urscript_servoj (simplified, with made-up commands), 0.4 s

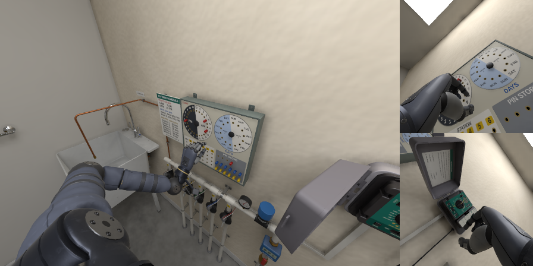R joints -49 29 11 133 43 24 -37, 384 -310 1083, 94 -13 -32, 35 32 88, 11, tips 15 28 125, 16 64 125, 6 44 75, -10 40 66, -21 39 60. L joints 27 71 -65 105 91 74 -33, 553 370 1156, 100 -1 0, 0 0 -100, 11, tips 15 -29 125, 15 -65 125, 6 -44 74, -10 -41 65, -22 -39 60. Torso joints 815. Base. Head 38 30. Camera 121 56 1551, 68 53 -51, 62 -78 0
right: servoj([-0.8620, 0.4983, 0.1891, 2.3154, 0.7444, 0.4104, -0.6459])
right: rq_move(226)
right: set_thumb([0.015, 0.028, 0.125])
right: set_index([0.016, 0.064, 0.125])
right: set_middle([0.006, 0.044, 0.075])
right: set_ring([-0.010, 0.040, 0.066])
right: set_little([-0.021, 0.039, 0.060])
left: servoj([0.4746, 1.2433, -1.1384, 1.8280, 1.5829, 1.2933, -0.5699])
left: rq_move(226)
left: set_thumb([0.015, -0.029, 0.125])
left: set_index([0.015, -0.065, 0.125])
left: set_middle([0.006, -0.044, 0.074])
left: set_ring([-0.010, -0.041, 0.065])
left: set_little([-0.022, -0.039, 0.060])
set_torso([0.815])
set_base([0.000, 0.000, 0.0000])
set_head([0.6682, 0.5309])

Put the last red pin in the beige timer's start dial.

right: servoj([-0.8617, 0.4980, 0.1905, 2.3172, 0.7454, 0.4080, -0.6462])
right: rq_move(227)
right: set_thumb([0.016, 0.029, 0.124])
right: set_index([0.015, 0.065, 0.125])
right: set_ring([-0.010, 0.040, 0.067])
right: set_little([-0.021, 0.040, 0.059])
left: servoj([0.4701, 1.0219, -1.1971, 1.8120, 1.5293, 1.3268, -0.7619])
left: rq_move(227)
left: set_thumb([0.015, -0.028, 0.125])
left: set_index([0.016, -0.064, 0.126])
left: set_ring([-0.010, -0.040, 0.066])
left: set_little([-0.021, -0.039, 0.060])
set_base([0.000, 0.000, 0.0001])
